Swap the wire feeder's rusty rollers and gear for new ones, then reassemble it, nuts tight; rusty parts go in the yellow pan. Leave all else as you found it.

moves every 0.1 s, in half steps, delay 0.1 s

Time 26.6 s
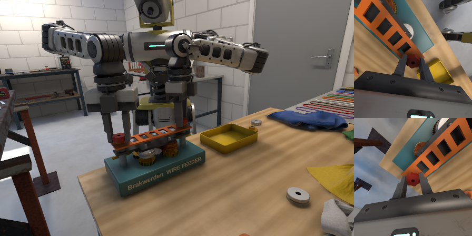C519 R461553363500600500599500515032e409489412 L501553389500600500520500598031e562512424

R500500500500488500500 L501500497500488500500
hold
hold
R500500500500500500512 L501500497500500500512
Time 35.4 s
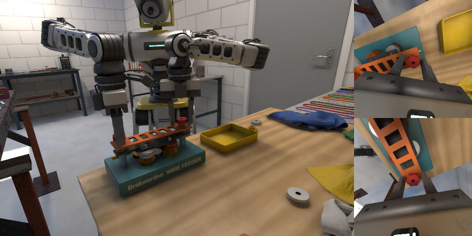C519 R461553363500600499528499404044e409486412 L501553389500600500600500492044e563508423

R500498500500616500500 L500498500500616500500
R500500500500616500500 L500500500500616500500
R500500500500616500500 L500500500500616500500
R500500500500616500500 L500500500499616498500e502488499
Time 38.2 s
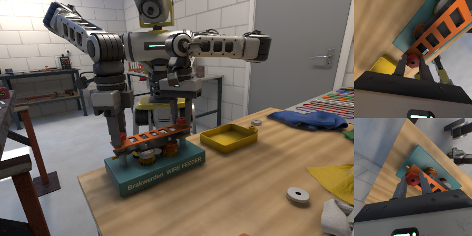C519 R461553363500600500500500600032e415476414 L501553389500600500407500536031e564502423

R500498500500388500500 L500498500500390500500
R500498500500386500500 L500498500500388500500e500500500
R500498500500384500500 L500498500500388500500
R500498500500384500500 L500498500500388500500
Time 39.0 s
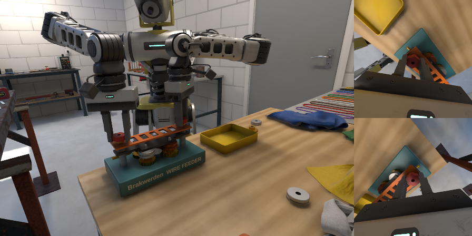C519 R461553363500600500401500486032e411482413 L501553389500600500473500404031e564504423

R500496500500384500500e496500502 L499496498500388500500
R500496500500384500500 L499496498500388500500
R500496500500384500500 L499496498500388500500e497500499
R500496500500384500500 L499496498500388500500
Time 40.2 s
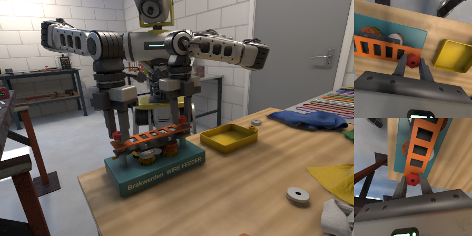C519 R461551363500600499592500461032e409487412 L501552389500600500578500563031e563508423

R500502500500408500500 L499500498499412498500
R500500500501434502500 L500498500499436498500
R500500500501464502500 L500500500498464501500
R500500500500488500500
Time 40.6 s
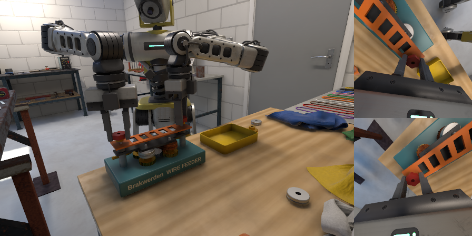C519 R461552363500600500598500521032e409489412 L501552389500600500530500595031e562509423

hold
hold
R500482500500508500500 L499482503502506499500
R501466497500520500500e505476502 L496464509500518500500e502464495
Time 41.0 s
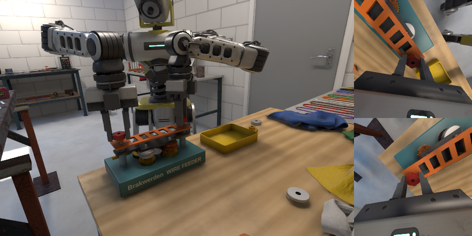C519 R461552363500600500597500523032e409489412 L501552389500600500528500596031e563510423

R504472494500552500500 L489464526500548500500e506454495
R505488488500582500500 L484478544500574500500
R506496486500596500500 L483494545500576500500
R506496486500600500500 L485508537500564500500
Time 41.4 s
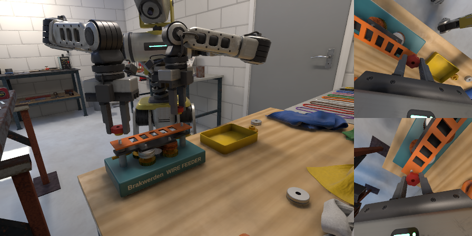C519 R462547361500600500597500477032e411485412 L498545395500600499564501577031e564503423

R506498486500600500500 L490530525503544501500
R506498486500600500500 L496550513503524501500
R504498487500600500500 L498562505500510500500
R504498487500600500500 L498566501
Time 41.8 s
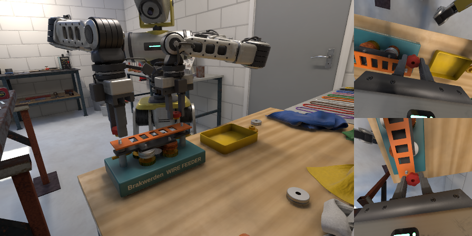C519 R463546358500600500547500412032e416485412 L496555400500600500583500555031e564509424

R504498487500600500500 L500568500
R506498486498600501500e519492502 L502564499
R506498486498600501500e522492500 L500550500
R506496486499598498500e521498498 L500534500
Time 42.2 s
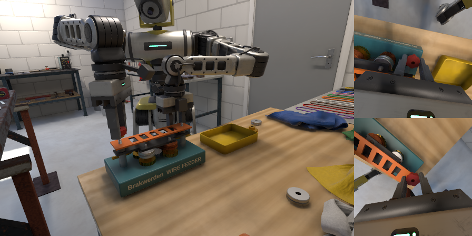C519 R464546355499600500483500401032e419484411 L496567400500600500583500555031e564514425

R505502488499592498500e521502496 L500516500
R503510489500584500500 L500504500
R504526491500564500500
R504542494500544500500
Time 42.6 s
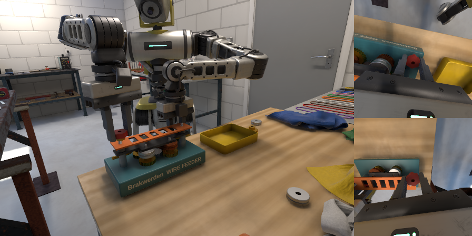C519 R465547352500600500426500432032e424485411 L496570400500600500583500555031e564516425

R501556497500524500500
R501566497
R499570498500502500500
R500568500
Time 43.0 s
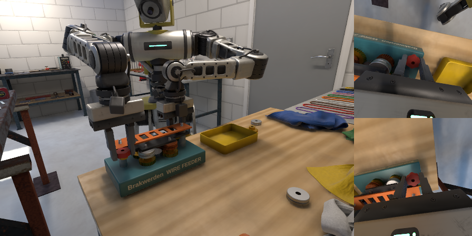C519 R466560352500600500417500444032e426491411 L496570400500600500583500555031e564516425

R500554500
R500536500
R500518500
hold
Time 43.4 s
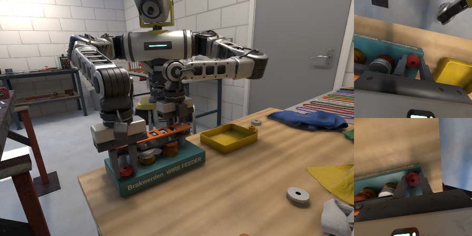C519 R466570352500600500417500445032e428498411 L496570400500600500583500555031e564516425

hold
R499504498500500500513 L500502500500500500516
hold
R500502500
hold
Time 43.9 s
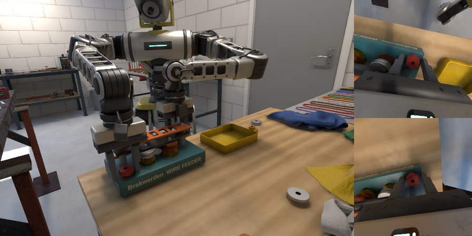C519 R466571352500600500417500445045e428498411 L496570400500600500583500555047e564516425

R500490500 L500492500
R499480498 L500478500
R500460500 L500460500
R500442500 L500440500e503468492
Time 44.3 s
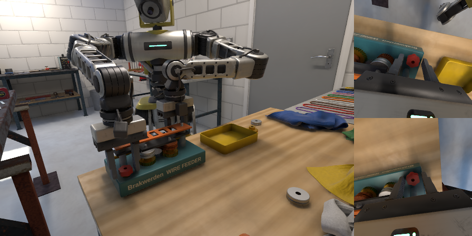C519 R466569352500600500417500445045e427497411 L496568400500600500583500555047e564515425

R498432501 L498432496500504500500e499460489
R496430502 L494434492500514500500
R476440506 L488446481502534499500
R441460512 L480462465502562499500
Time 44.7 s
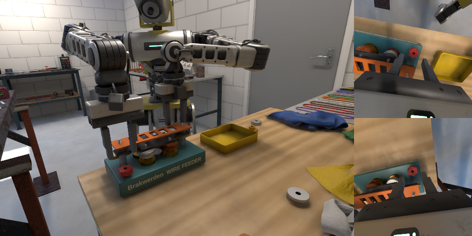C519 R465555352500600500417500445045e425489411 L496555399500600499586501551047e564508423

R414486517 L470478455500582500500
R404514520 L468488451500592500500
R407530521e417496518 L469494448500596500500
R413532518 L468496447500596500500
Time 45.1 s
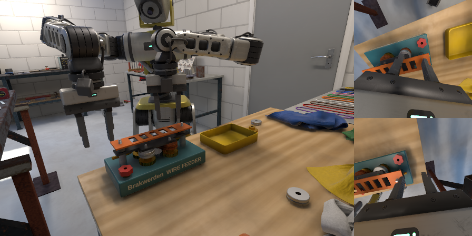C519 R449551355500600500417500445045e407484413 L490549390500600501600500498047e555503420

R429526514 L466498448498596501500
R450520512 L469498448498596501500
R474512507 L475502456498580501500
R490504503 L485512474498550501500
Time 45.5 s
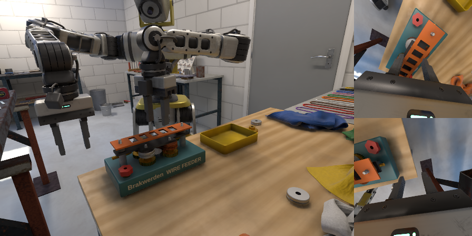C519 R434557359500600500417500445045e394485417 L483548379500600501574501432047e544501417

L493514490499524498500
hold
hold
hold
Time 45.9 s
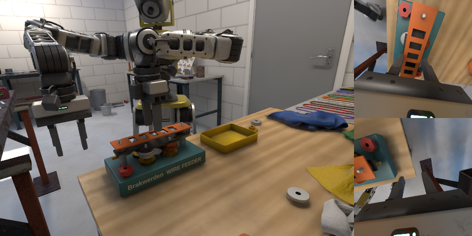C519 R432557359500600500417500445045e393485417 L481550376501600500555500417047e540501416

hold
hold
L500500500499500503520
hold
L500500500500500500500
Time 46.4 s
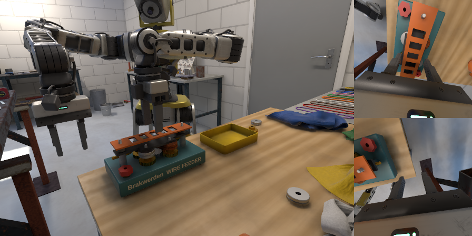C519 R432557359500600500417500445045e393485417 L481550375500600500556500417068e540501416

hold
L500508500e503496501
L500520500
L500526500
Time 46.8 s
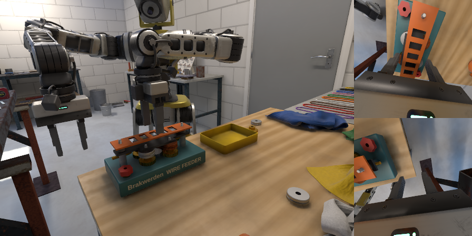C519 R432557359500600500417500445045e393485417 L481551375500600500556500417067e540501416

L500526500
L500518500
hold
hold
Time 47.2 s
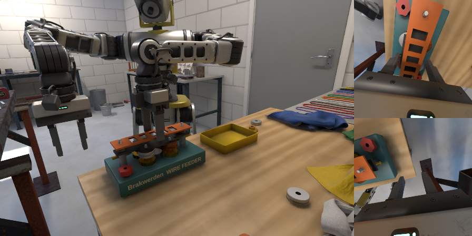C519 R432557359500600500417500445045e393485417 L481556375500600500556500417067e540503417

hold
R499500498500500500491 L500500500501500502460
L500500500501500502460
L500500500500500500460
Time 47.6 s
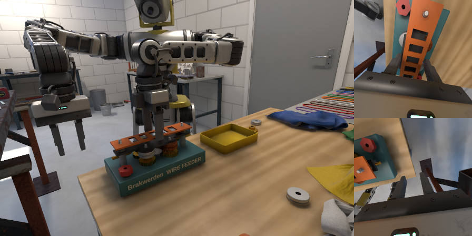C519 R432557359500600500417500445036e393485417 L481556376499600500556501417051e540503417

L500500500500500500490
L500492500500500500490
L500474500500500500490
R505498502 L505458497
R518492504 L516452492
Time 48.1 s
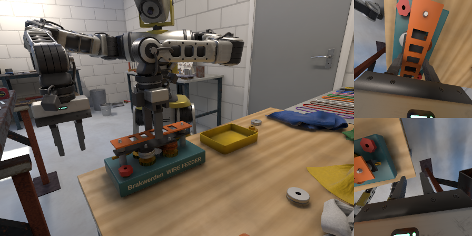C519 R432557359500600500417500445036e393485417 L481554376499600500555501417052e540502417

R539484507 L537468481
R563476508 L567506468
R582470510 L586536458
R590466512 L593550454
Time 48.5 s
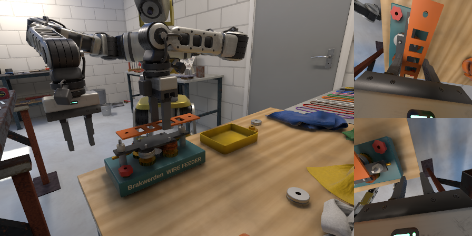C519 R443553360500600500417500445036e400483415 L492550370499600500555501417052e548501418

R583472513 L593552454e537516510
R569490512 L592552455e530514510
R547516508 L575554462e514520506
R523542502 L552560474e506526508
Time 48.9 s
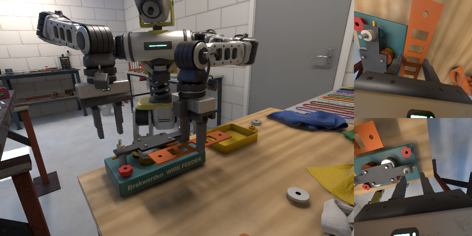C519 R458549363500600500417500445036e408481413 L509560361499600500555501417052e553504419

R506550499 L527568486e496530505
R500542500 L509572495e488532504
R500524500 L500564500e487528505
L500548500
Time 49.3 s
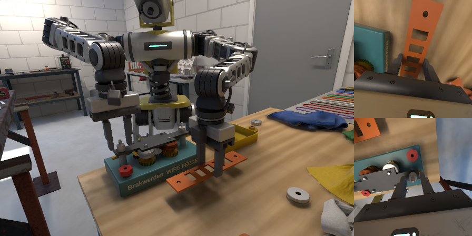C519 R461558363500600500417500445036e411486412 L517577358499600500555501417052e551512420

R500502500 L498528501
hold
L500502500500502500500
hold
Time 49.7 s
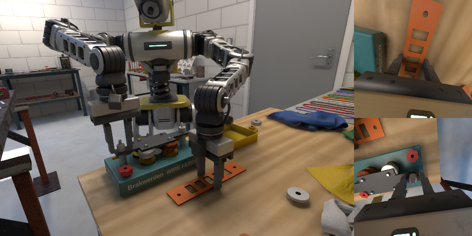C519 R461559363500600500417500445036e411487412 L517582358500600500555500417052e550514420

hold
R500500500500500500464 L501504502500500500510
L501504502500500500508
hold
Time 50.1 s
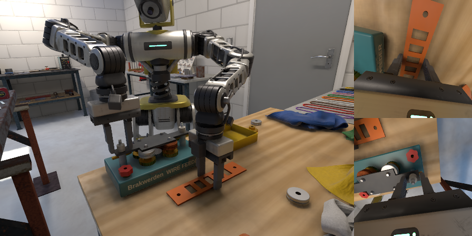C519 R461559363500600500417500445024e411487412 L517582357500600500555500416054e550514420

hold
R500492500 L500494500
R500480500 L500478500
R500460500 L500452500
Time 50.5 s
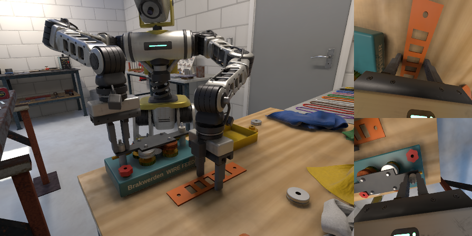C519 R461558363500600500417500445019e411485412 L517581358500600500555500416060e551513420

R498442501 L500430500
R490448512 L499422503500496500500
R475470526 L496426506500488500500
R465502536502502499500e452482516 L488438520500470500500
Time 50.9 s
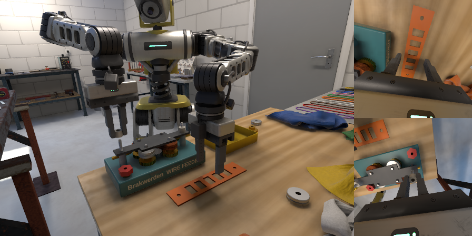C519 R460548365500600500417500444019e406480414 L517566358500600499557500418060e555507420

R460532541 L480456540500444500500e527480504
R469552532 L472472555501422502500e531488509
R483562515 L468484564501408502500
R496564505 L465488567502400499500
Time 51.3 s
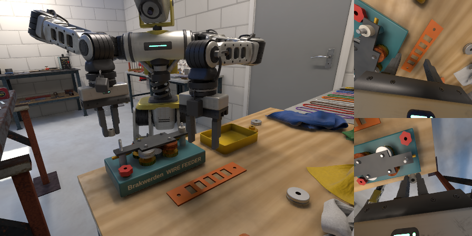C519 R453553371500600500416500445019e399480416 L513558366499600499583500444060e560504421

R500564500 L464490570502398499500
R500558500 L464494570501398502500
R500544500 L465500567501400502500e507512505
R500528500 L471508558500414500500e501508502
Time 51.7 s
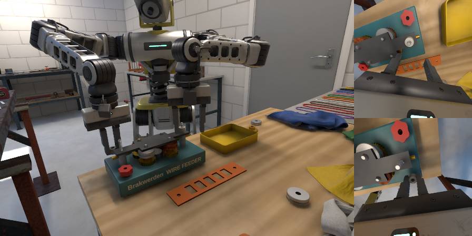C519 R452567372500600501416500445019e400487415 L505556381500600499599500515060e564506423

L482518534502448499500e502512504
L493520513501478502500
R500502500 L499512503501494502500
hold
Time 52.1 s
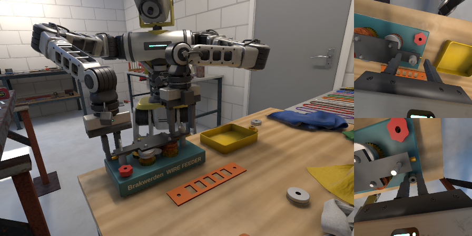C519 R452570372500600500416500445019e400488414 L501558389500600499584500555060e564509424

hold
R500502500500500500514 L500500500500500500460
L500500500500500500460
L499500498500500500460
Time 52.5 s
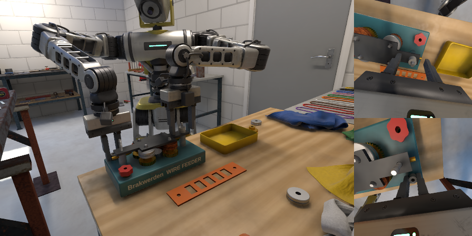C519 R452571372500600500416500445033e400489414 L501559389500600499584500555033e564509424

L500500500500500500481
hold
R500488500 L500490500
R500474500 L500474500
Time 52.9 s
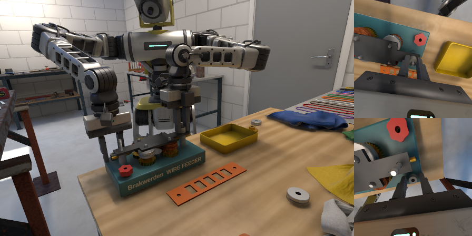C519 R452571372500600500416500445033e400488414 L501559389500600499584500555018e564509424

R500456500 L500454500
R497442504 L501440497
R487446518 L514452484
R472462537 L529478469
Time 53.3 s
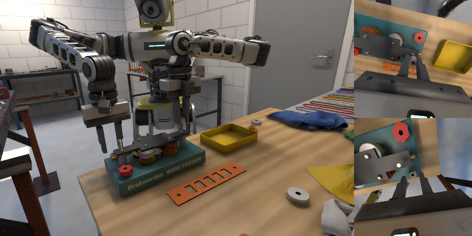C519 R452562372500600500416500445033e399484415 L501550389500600499584501555018e564505423

R458482553 L539514462
R450496564 L538540460
R459502555 L527558473
R474502536 L511564487
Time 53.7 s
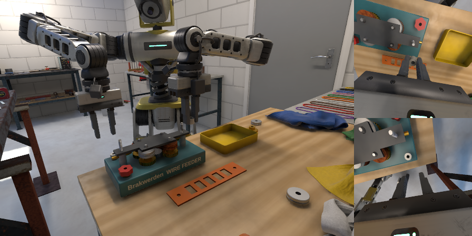C519 R444557383500600500416500445033e387480422 L508551381500600500584500555018e566505424

R487502518 L503568496
L500566500
L500552500e496518502
L500536500e498508501
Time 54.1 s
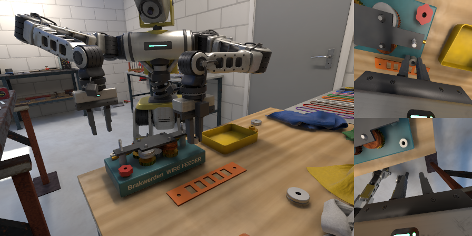C519 R440557388500600500416500445033e382479425 L510566380500600499584500555018e566512425

L498518501
hold
hold
L501502502500500500529
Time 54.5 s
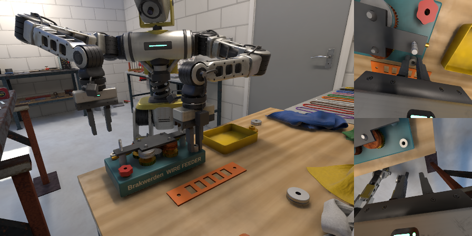C519 R440557388500600500416500445033e382479425 L510570380500600499584500555018e566513425

hold
L500502500
hold
L500494500
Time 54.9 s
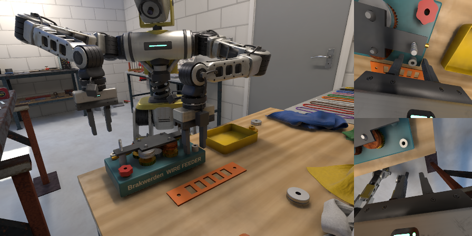C519 R440557388500600500416500445033e382479425 L510571380500600499584500555047e566513426

L500482500
L500464500
L500444500
L497434499500504500500
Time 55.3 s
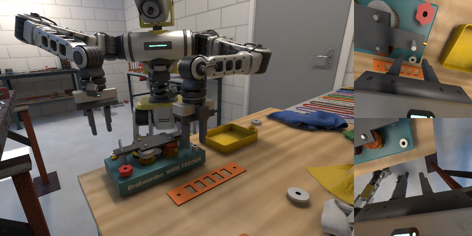C519 R440557388500600500416500445033e382479425 L510565380500600499584501555047e566512425

L490440498502516499500
L478452496502534499500
L463472494500556500500
L452488493500576500500
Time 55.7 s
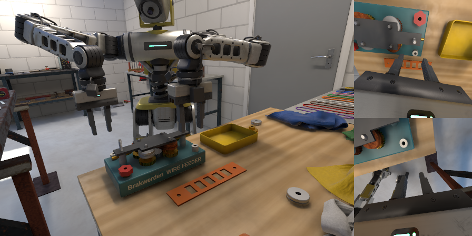C519 R440557388500600500416500445033e382479425 L505553379500600499595500532047e562505422

L444498491500588500500e451488480
L441502490500594500500e447486480
L439502491500596500500
L439502491500596500500
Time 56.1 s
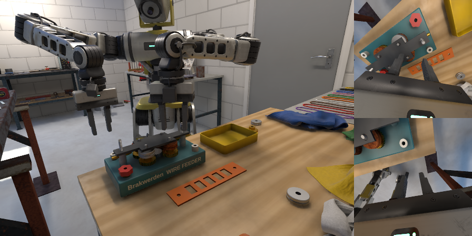C519 R440557388500600500416500445033e382479425 L494553377500600500596500473047e554503419

L439502491500594500500
L449506492500582500500
L468512494499554498500
L485514497500528500500
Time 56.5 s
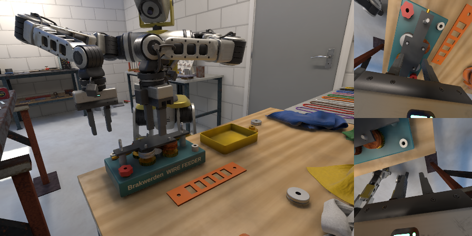C519 R440557388500600500416500445033e382479425 L482554376500600500561500421047e542503417

hold
L498502501
hold
hold
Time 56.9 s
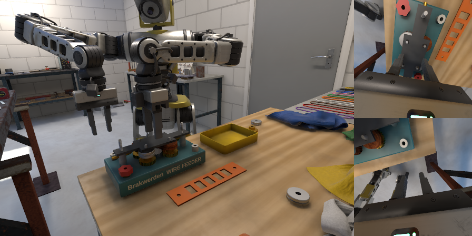C519 R440557388500600500416500445033e382479425 L481555375500600500555500417047e540503417

hold
L500500500500500500534
hold
hold
hold
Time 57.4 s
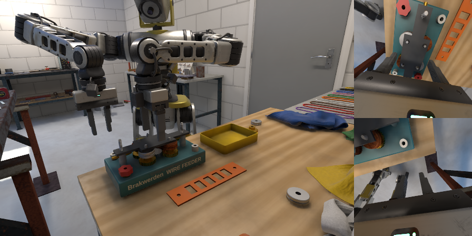C519 R440557388500600500416500445033e382479425 L481555375500600500555500417081e540503417

L500506500
L501518502
L501530502
L503530501
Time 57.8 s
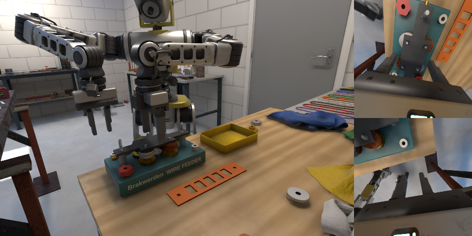C519 R440557388500600500416500445033e382479425 L481558376500600500555500417081e540504417

L500522500
L500510500498500501500
hold
hold
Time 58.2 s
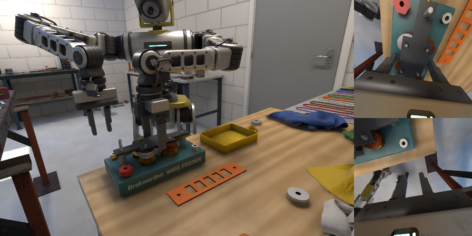C519 R440557388500600500416500445033e382479425 L481562376500600500555500417081e540507417

L500500500
L500500500500500500460
L500500500500500500460
L500500500500500500460
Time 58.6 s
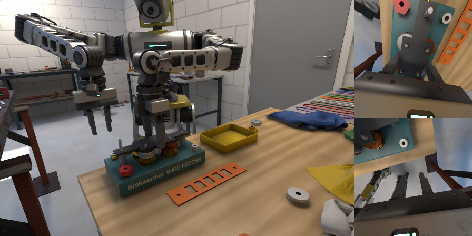C519 R440557388500600500416500445033e382479425 L481562376500600500555500417065e540507417

L500500500500500500490
L500494500500500500490
L500478500500500500490e501482497
R501500502 L500456500
L502434499
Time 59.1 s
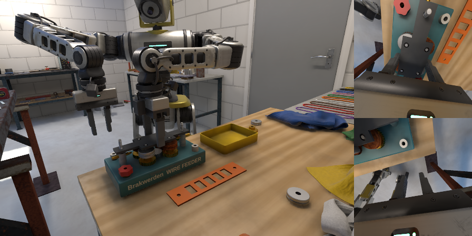C519 R440557388500600500416500445033e382479425 L481559376500600500555500417065e541506417

L512430494
L537454481
L564488467
L584516457
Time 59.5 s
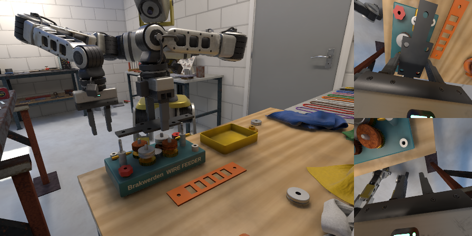C519 R440557388500600500416500445033e382479425 L489548372500600500555500417065e545500417

L595528453
L601534451e541508510
L595536453499500498500e528508506
L577540463e519512506
